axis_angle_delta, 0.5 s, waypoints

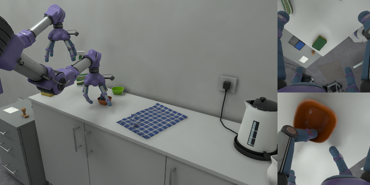R 713 -90 36, 0 0 -100, -93 36 0, 50, tips 0 -35 179, 146 0 157, 0 35 179, -145 0 157. L 753 194 274, 0 0 -100, -16 -99 0, 195, tips 0 110 179, 110 0 179, 0 -110 179, -110 0 179. Camera -331 -893 600, 84 41 -37, 44 -90 0

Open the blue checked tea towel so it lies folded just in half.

right position: -0.5 -3.6 5.0; rotation: 0.15 0.08 -0.99 6.1; gripper: 4.1; thumb: 0.0 0.4 0.0; index: -0.1 0.0 0.0; middle: 0.0 -0.5 0.0; ring: 0.0 0.0 0.0
left position: 0.1 -0.1 0.0; rotation: -0.34 -0.61 -0.71 0.7
